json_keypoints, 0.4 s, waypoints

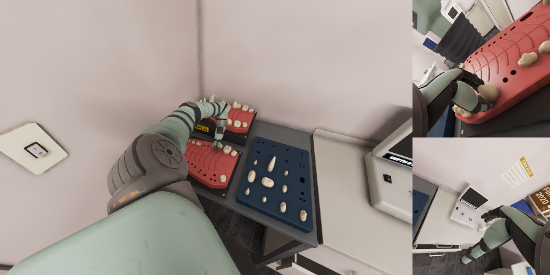R 428 -174 624, 0 0 -100, 100 0 0, 81, tips 13 -10 103, 18 89 104, 3 90 105. L 375 508 22, 0 0 -100, 63 78 0, 24, tips 12 -20 104, 20 -57 105, 4 -57 105. Base. Head 58 44. Camera 34 70 608, 38 62 -69, 85 -52 0
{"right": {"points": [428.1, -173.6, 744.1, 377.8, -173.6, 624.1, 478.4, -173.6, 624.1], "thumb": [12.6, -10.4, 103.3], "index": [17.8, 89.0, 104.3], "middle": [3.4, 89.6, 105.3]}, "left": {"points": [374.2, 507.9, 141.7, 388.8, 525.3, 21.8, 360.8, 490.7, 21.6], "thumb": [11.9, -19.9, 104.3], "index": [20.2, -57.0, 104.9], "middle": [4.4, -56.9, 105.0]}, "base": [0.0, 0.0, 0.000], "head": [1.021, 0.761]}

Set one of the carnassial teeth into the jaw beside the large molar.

{"right": {"points": [429.5, -171.5, 744.2, 379.2, -171.7, 624.2, 479.8, -171.8, 624.3]}, "left": {"points": [375.2, 508.4, 141.3, 391.2, 527.6, 21.3, 359.8, 488.8, 21.3], "thumb": [11.8, -16.2, 104.2], "index": [20.3, -59.9, 104.8], "middle": [4.4, -59.8, 105.0]}, "base": [0.1, 0.0, 0.000]}
